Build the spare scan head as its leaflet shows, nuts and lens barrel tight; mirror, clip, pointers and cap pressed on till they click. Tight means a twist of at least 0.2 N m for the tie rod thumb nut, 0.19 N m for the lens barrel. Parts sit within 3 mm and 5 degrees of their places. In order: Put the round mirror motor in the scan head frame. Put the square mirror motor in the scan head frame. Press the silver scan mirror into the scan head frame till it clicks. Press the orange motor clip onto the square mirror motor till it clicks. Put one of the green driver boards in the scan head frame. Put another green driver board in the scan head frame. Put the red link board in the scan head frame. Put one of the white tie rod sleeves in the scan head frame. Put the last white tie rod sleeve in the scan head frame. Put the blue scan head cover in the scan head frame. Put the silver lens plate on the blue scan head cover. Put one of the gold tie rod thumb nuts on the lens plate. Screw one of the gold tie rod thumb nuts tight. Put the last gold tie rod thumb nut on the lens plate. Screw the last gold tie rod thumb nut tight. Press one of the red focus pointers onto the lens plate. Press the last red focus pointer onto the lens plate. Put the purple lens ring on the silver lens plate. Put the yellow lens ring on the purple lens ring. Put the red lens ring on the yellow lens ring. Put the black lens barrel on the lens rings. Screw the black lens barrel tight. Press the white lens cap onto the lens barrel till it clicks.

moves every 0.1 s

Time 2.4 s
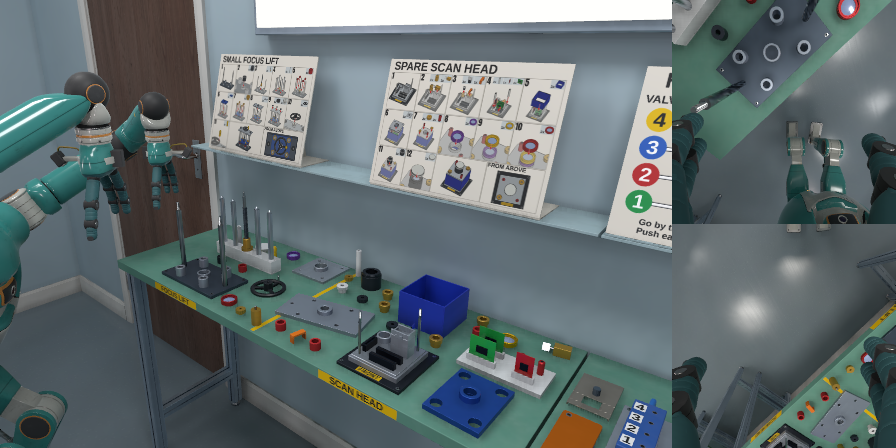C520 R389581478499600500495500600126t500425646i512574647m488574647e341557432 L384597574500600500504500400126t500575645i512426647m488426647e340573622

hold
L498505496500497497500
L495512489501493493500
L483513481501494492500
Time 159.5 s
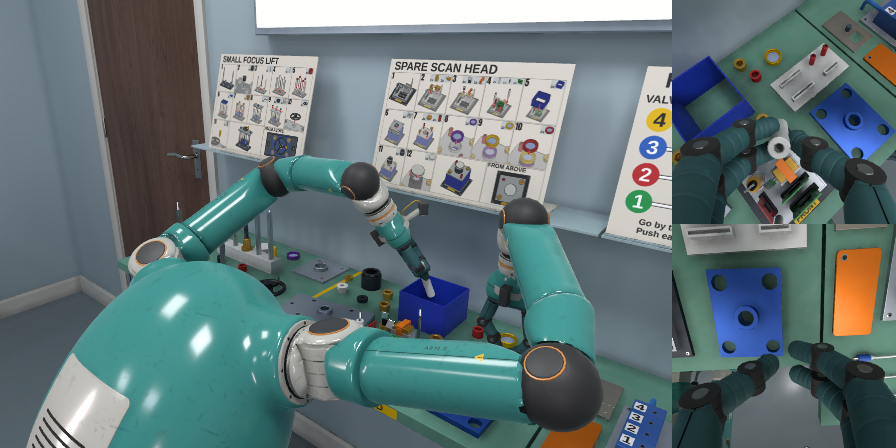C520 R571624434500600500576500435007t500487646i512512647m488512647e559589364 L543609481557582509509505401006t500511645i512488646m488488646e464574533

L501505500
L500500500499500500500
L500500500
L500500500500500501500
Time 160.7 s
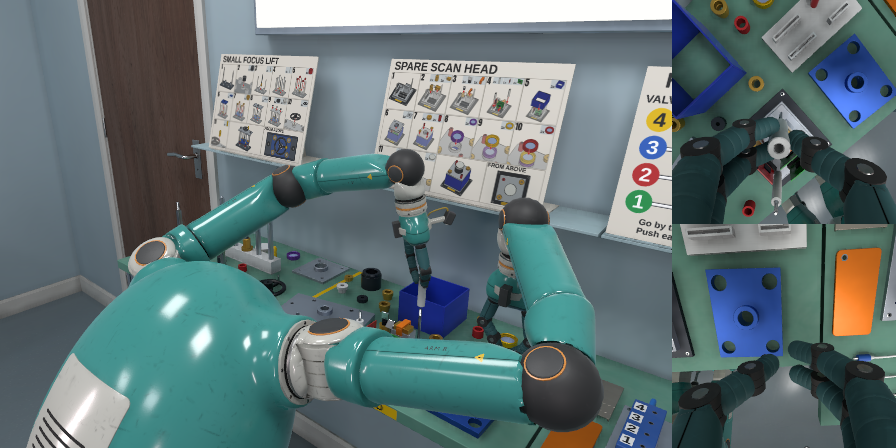C520 R571624434500600500576500435007t500487646i512512647m488512647e559589364 L543612481521598502507500400006t500511645i512488646m488488646e473576521

hold
hold
L500502500501500500500
L500504500
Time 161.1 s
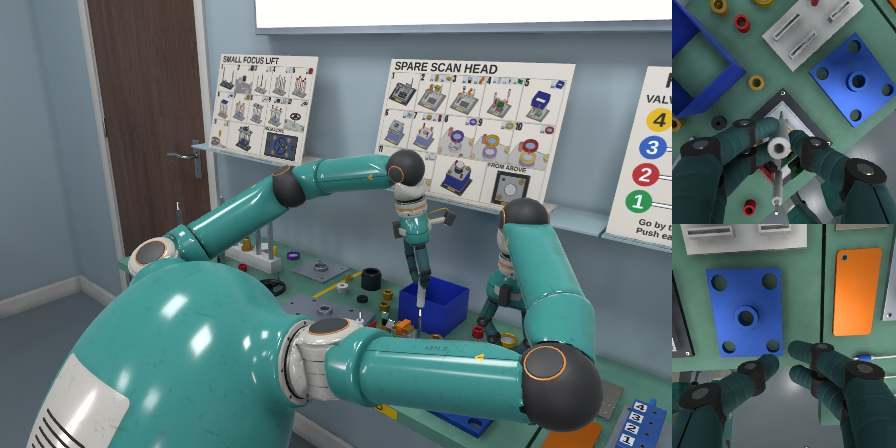C520 R571624434500600500576500435007t500487646i512512647m488512647e559589364 L543613481520598502507501400006t500511645i512488646m488488646e473576521

L500505500501500499500t500494498i500502500m500505498
L500505500
L500505500
L500506500
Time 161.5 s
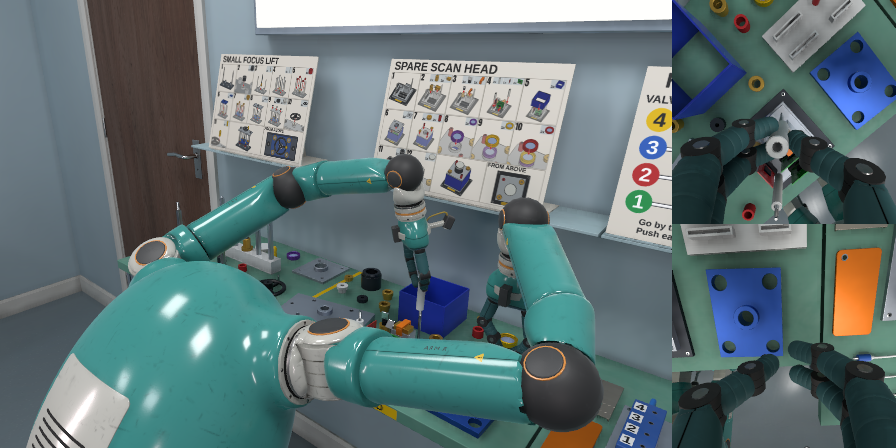C520 R571624434500600500576500435007t500487646i512512647m488512647e559589364 L543614481522598503507501400005t500510645i512487647m488489646e473577522

L500507500
L500500500
Lt500495498i500504498m500504498
L501499500
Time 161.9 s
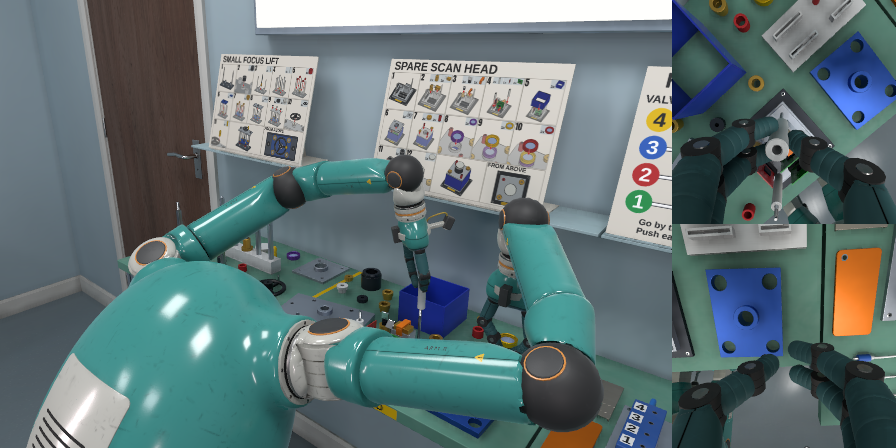C520 R571624434500600500576500435007t500487646i512512647m488512647e559589364 L543615481521598503507501400005t500510645i512487647m488489646e473577522

hold
hold
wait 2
L500500500500500501500
L500500500500500503500
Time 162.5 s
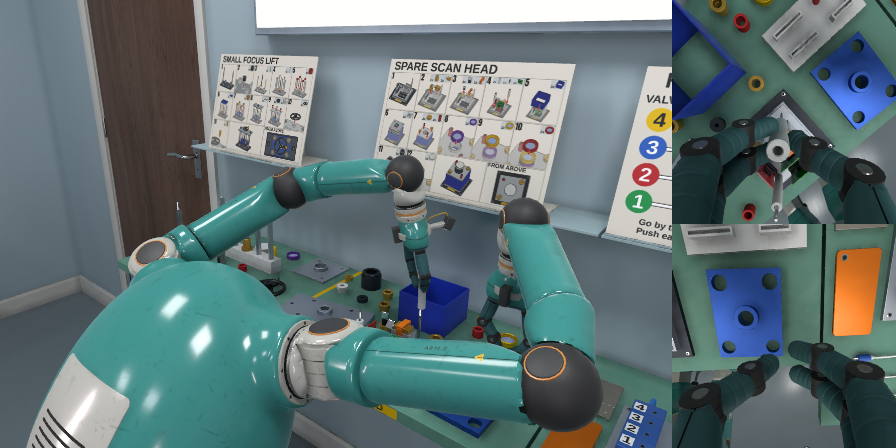C520 R571624434500600500576500435007t500487646i512512647m488512647e559589364 L543615481521598503507501400005t500510645i512487646m488489645e473577522

L500501500500500504500
L500503500
L500505500
L500505500
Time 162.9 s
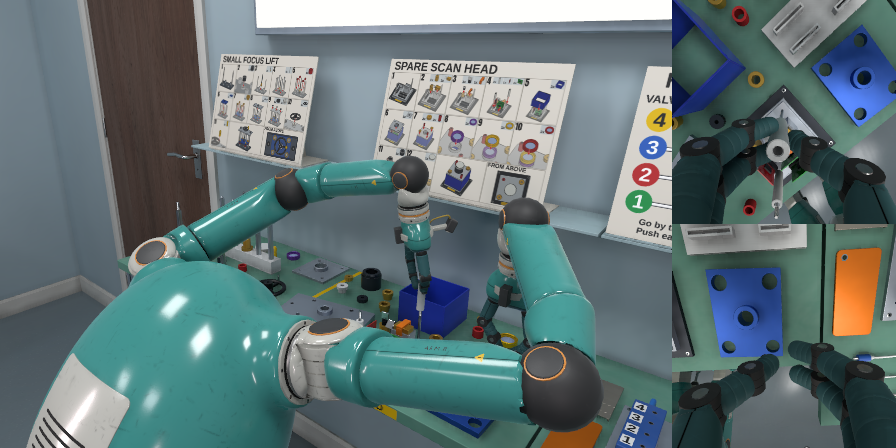C520 R571624434500600500576500435007t500487646i512512647m488512647e559589364 L543616481517598503507502400005t500510645i512487646m488489645e474578521

L500504500
hold
hold
L500501500
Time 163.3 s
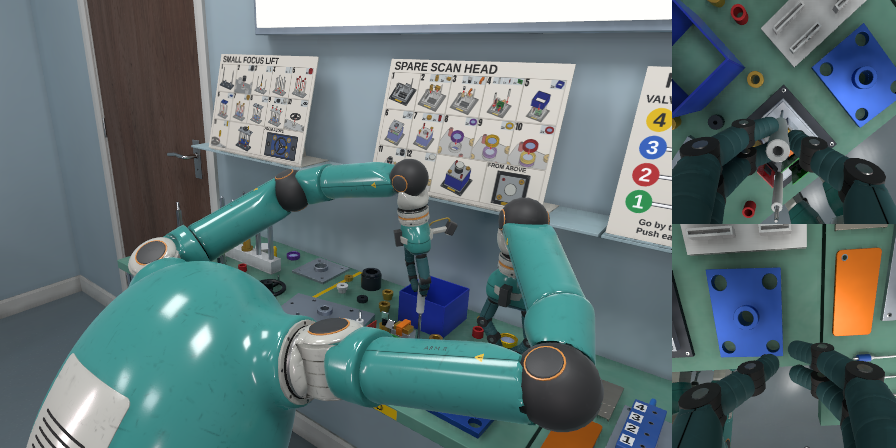C520 R571624434500600500576500435007t500487646i512512647m488512647e559589364 L543617481517598503507502400005t500510645i512487646m488489645e474579521

L500509500
L500518500
L500523501
L500524501
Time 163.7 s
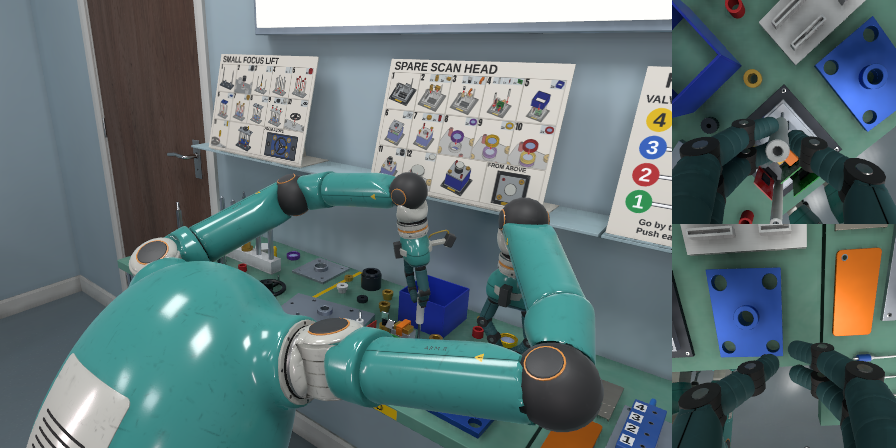C520 R571624434500600500576500435007t500487646i512512647m488512647e559589364 L543625481517598503507502400005t500510645i512487646m488489645e475582523

L500523500
L500523500
L500523500499500499500m500503499
L500522500
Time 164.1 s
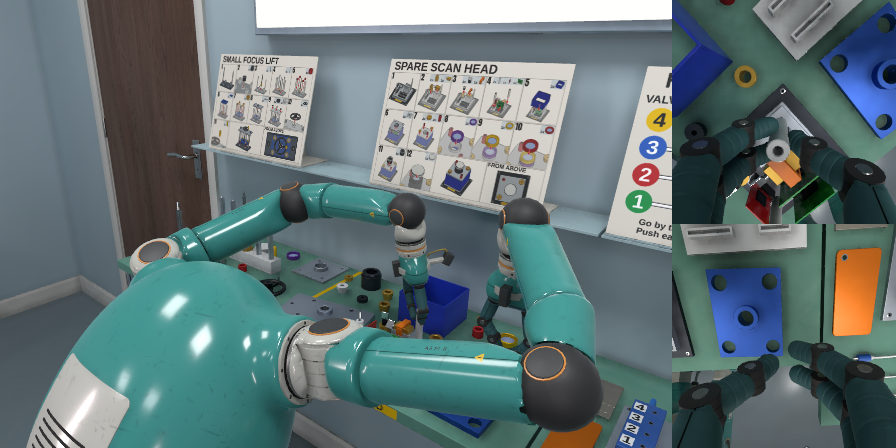C520 R571624434500600500576500435007t500487646i512512647m488512647e559589364 L543635481518598502507501400005t500510645i512487646m488489646e475587526

L500517500
L500513500
L500510500
L500508500
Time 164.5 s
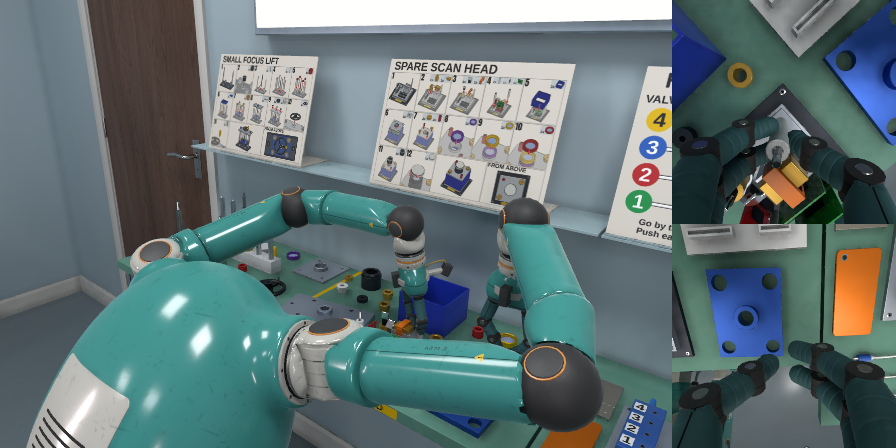C520 R571624434500600500576500435007t500487646i512512647m488512647e559589364 L543640481518598502507501400005t500510645i512487646m488489646e476590527

L500505500
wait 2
Lt500496498i500503499m500502499
Lt500499500i500501500m500501500
Lt500501500i500499500m500499500
Lt500502500i500498500m500498500
Lt500503500i500497500m500496500
Lt500504500i500496500m500495500
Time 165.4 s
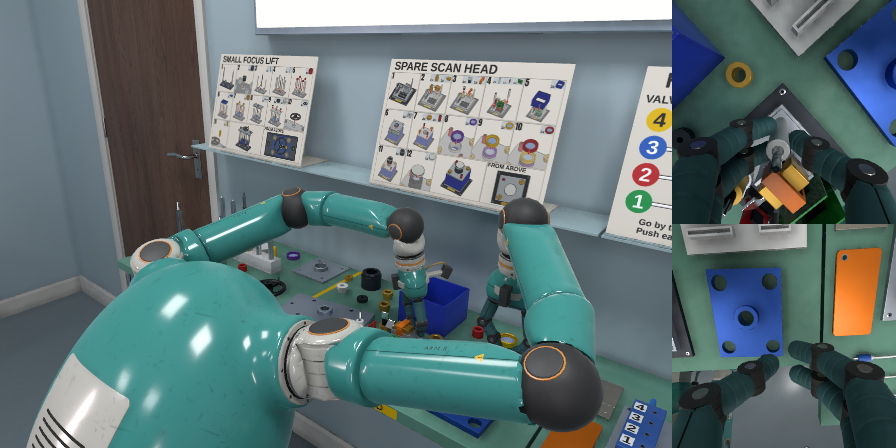C520 R571624434500600500576500435007t500487646i512512647m488512647e559589364 L543641481518598502507501400009t500512646i512486646m488487646e476591527

Lt500514500i500488500m500487500
Lt500521500i500480500m500480501
Lt500526500i500475500m500474501
Lt500527500i500472500m500472501
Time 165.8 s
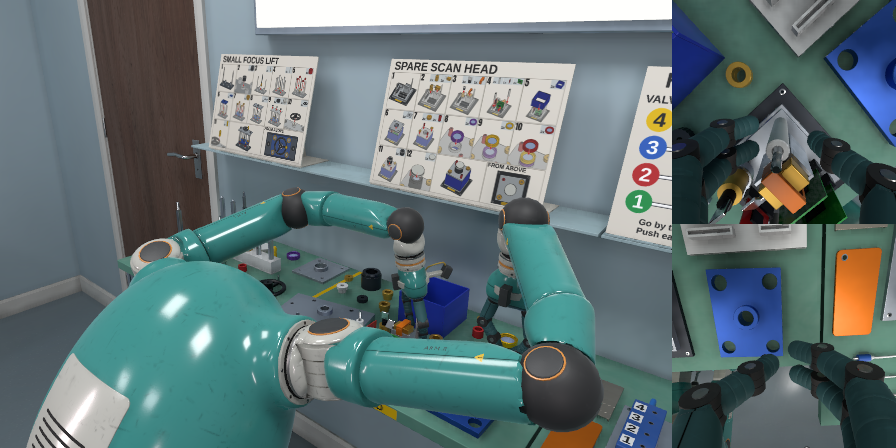C520 R571624434500600500576500435007t500487646i512512647m488512647e559589364 L543641481518598502507501400048t500532646i512467647m488467647e476591527

Lt500527500i500472500m500472500
Lt500528499i500476500m500472499
Lt500525500i500480500m500481500
Lt500515500m500489500
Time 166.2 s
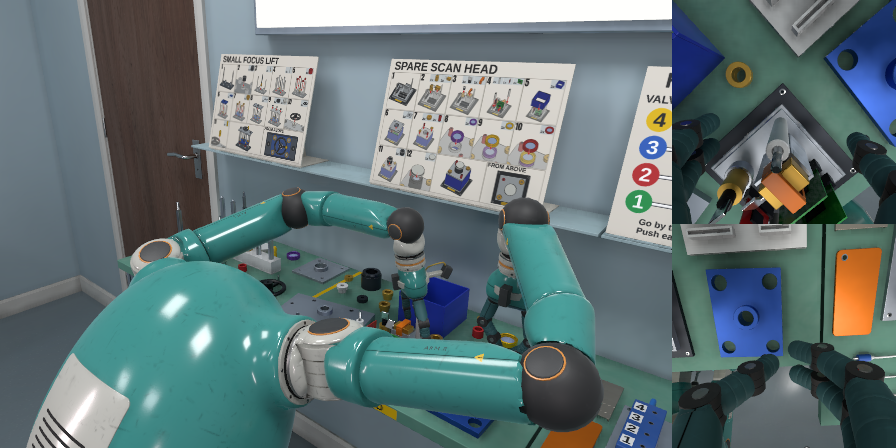C520 R571624434500600500576500435007t500487646i512512647m488512647e559589364 L543641481518598502507501400115t500567646i512436647m488434647e476591527

Li500490499m500492499
Lt500505499
Lt500502499
hold
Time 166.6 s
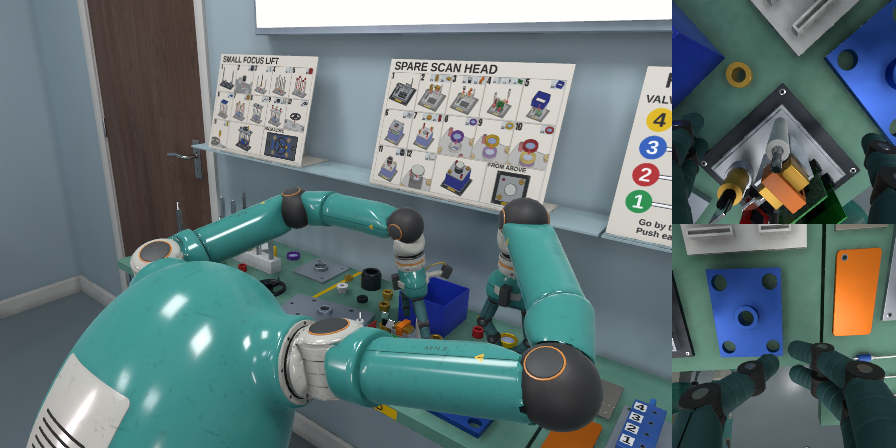C520 R571624434500600500576500435007t500487646i512512647m488512647e559589364 L543641481518598502507501400126t500575646i512426646m488427646e476591527

hold
hold
L500497500
L500487500
L500477500
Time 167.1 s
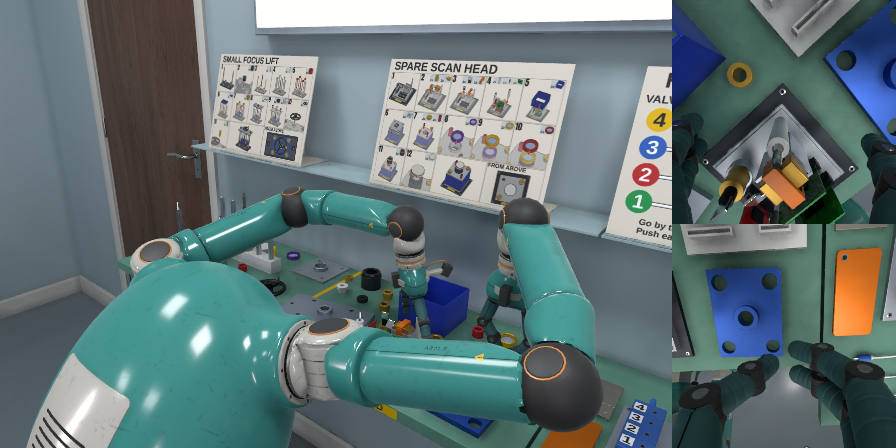C520 R571624434500600500576500435007t500487646i512512647m488512647e559589364 L543639481518598502507501400126t500574645i512426646m488426646e476590527

L500470500
L501469501501499500500
L504475509501495499500
L507484520500490497500
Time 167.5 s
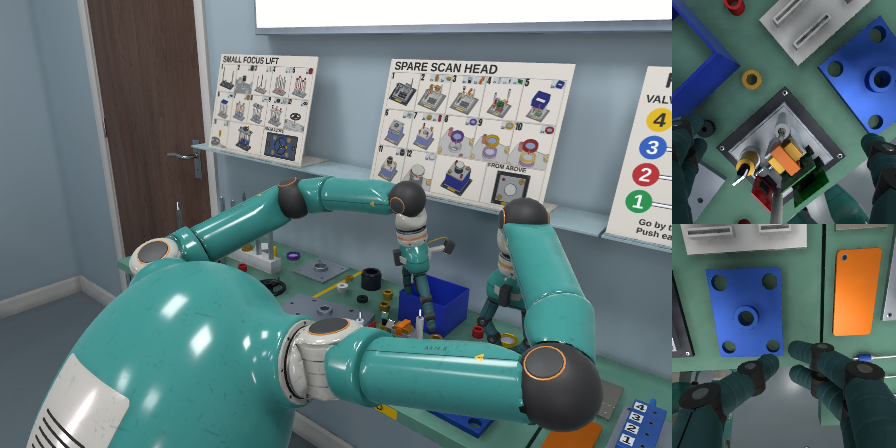C520 R571624434500600500576500435007t500487646i512512647m488512647e559589364 L544627483519598503510501401126t500575645i512426646m488426646e475584525

L512495535501482494500
L516505545502476493500
L518510549503474492500
L518510549504474492500
